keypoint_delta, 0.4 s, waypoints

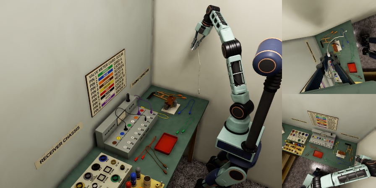R 386 687 1623, -29 94 16, 79 33 -51, 11. Base. Camera 1226, 0 56 83, 100 0 0

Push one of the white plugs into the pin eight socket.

R460485410511505491499497511 B500500500
